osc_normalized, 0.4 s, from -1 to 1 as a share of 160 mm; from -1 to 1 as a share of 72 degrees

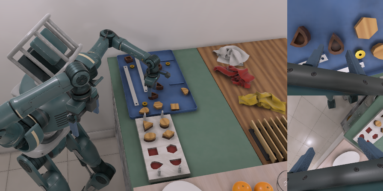R 325 -136 443, 0 0 -100, 0 100 0, 110. L 269 503 51, 0 0 -100, 5 -100 0, 57. Base. Camera 837 -689 1239, -34 65 -68, 88 47 0

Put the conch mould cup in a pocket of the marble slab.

[0.000, 0.000, 0.000, 0.000, 0.000, 0.000, -1.00, -0.001, -0.020, -0.077, 0.000, 0.000, 0.000, -0.03, 0.000, 0.000, 0.000]
